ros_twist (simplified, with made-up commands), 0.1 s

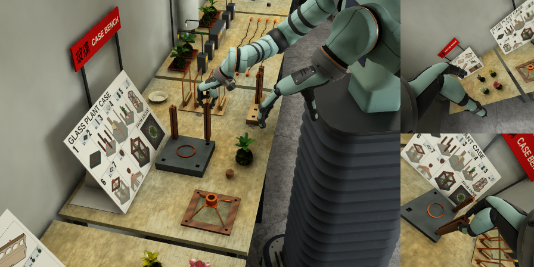R 457 -159 198, 0 1 -100, 93 -36 -1, 7, tips 14 26 104, 13 53 105, 6 38 53. L 353 407 537, 0 0 -100, -100 0 0, 81, tips 13 10 103, 18 -89 104, 3 -89 105. Base. Camera 560 1046 1007, -5 -79 -61, -100 8 -2

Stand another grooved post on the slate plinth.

right_twist: {linear: {x: -0.002, y: -0.007, z: -0.023}, angular: {x: 0.00, y: 0.00, z: 0.00}}
right_gripper: {position: 0.000}
right_thumb: {thumb_x: 0.000, thumb_y: 0.000, thumb_z: 0.000}
right_index: {index_x: 0.000, index_y: 0.000, index_z: 0.000}
right_middle: {middle_x: 0.000, middle_y: 0.000, middle_z: 0.000}
left_twist: {linear: {x: 0.000, y: 0.000, z: 0.000}, angular: {x: 0.00, y: 0.00, z: 0.00}}
left_gripper: {position: 0.081}
left_thumb: {thumb_x: 0.000, thumb_y: 0.000, thumb_z: 0.000}
left_index: {index_x: 0.000, index_y: 0.000, index_z: 0.000}
left_middle: {middle_x: 0.000, middle_y: 0.000, middle_z: 0.000}
cmd_vel: {linear: {x: 0.000, y: 0.000}, angular: {z: 0.00}}
